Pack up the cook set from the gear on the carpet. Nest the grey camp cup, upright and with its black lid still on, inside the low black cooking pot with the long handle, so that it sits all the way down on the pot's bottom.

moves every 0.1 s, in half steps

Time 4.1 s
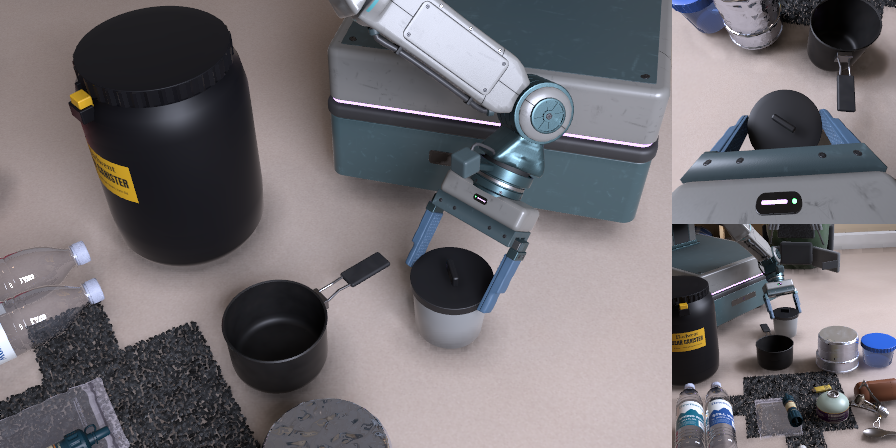C545 R524683411457579455428500569100e487577452

R500500500500500500490
hold
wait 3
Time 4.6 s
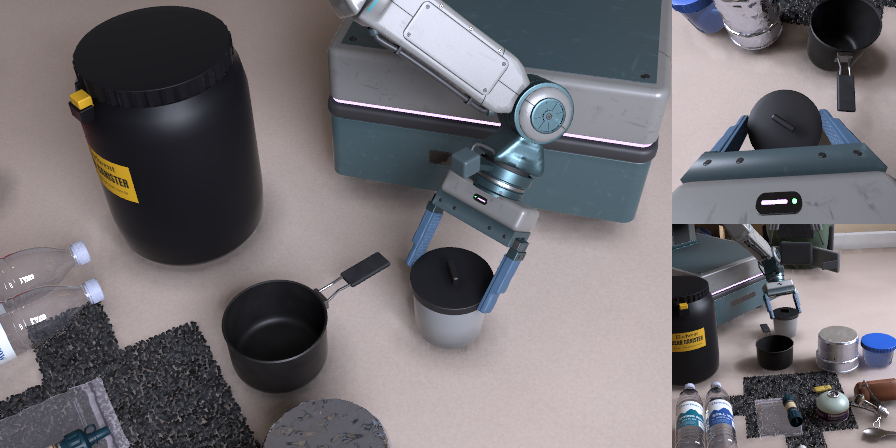C545 R524683411457579455428500569100e487577452

R497482501
R496462500
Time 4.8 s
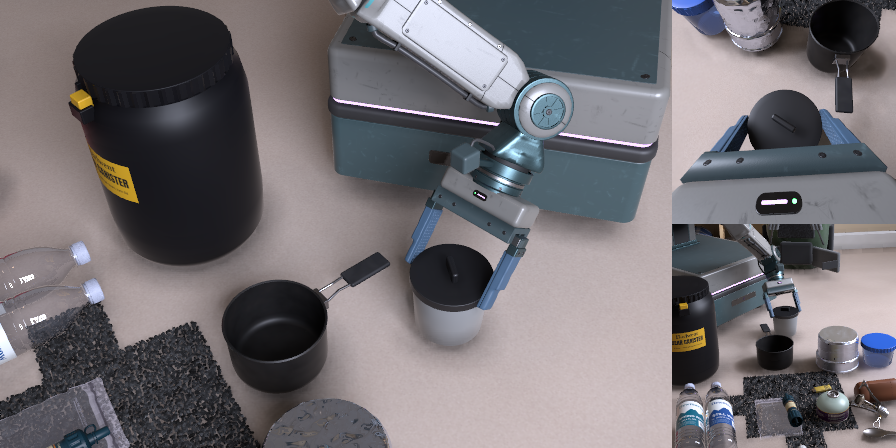C545 R524680411457578455428500569100e486576452

R485442497
R473432494
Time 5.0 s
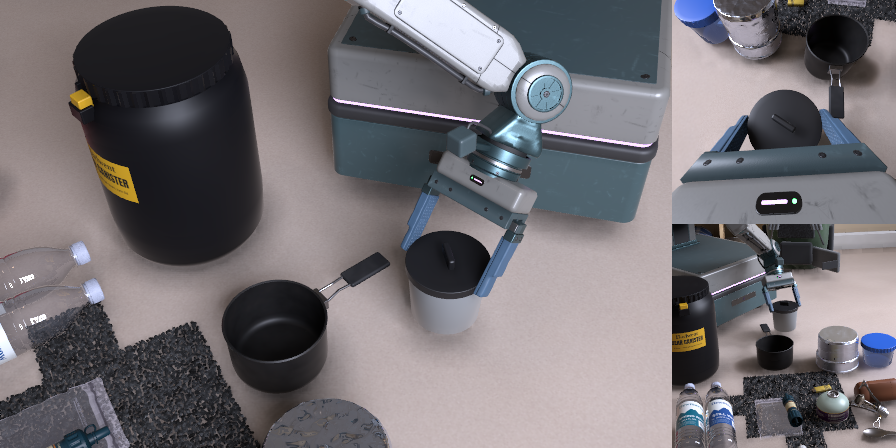C545 R522673410457579455428500569100e483572452

R450428489
R430434486
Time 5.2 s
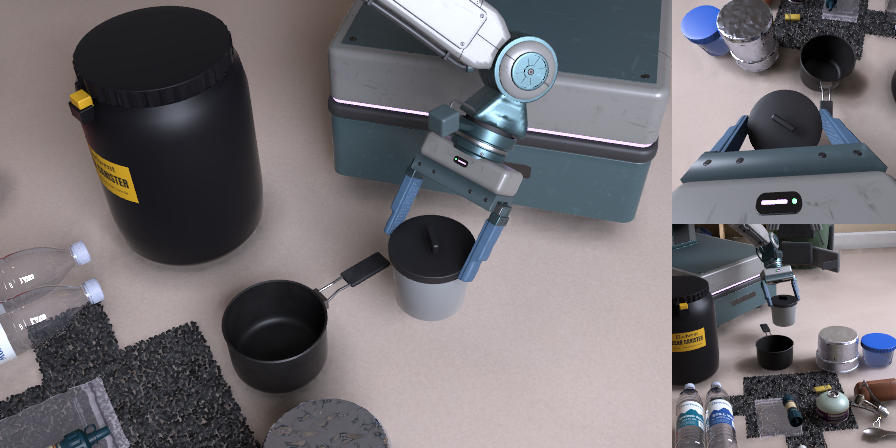C545 R516666409457579455428500569100e479564454

R417446482
R409458482
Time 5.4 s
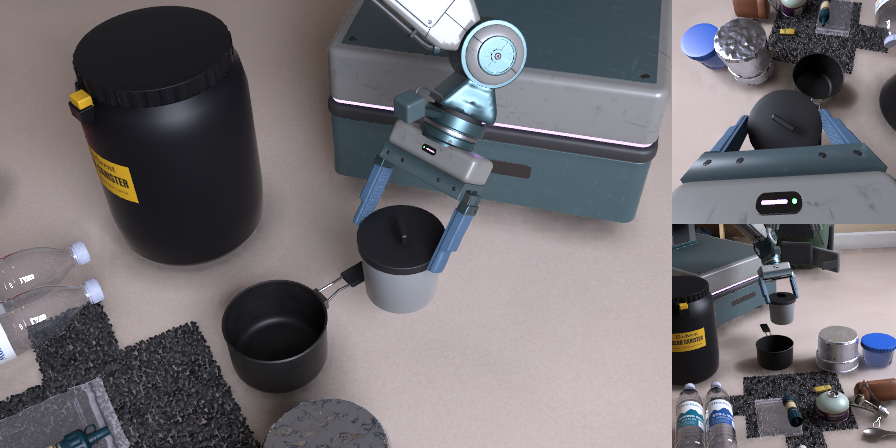C545 R506660407457579455428500569100e474555457

R403472480
R400482481
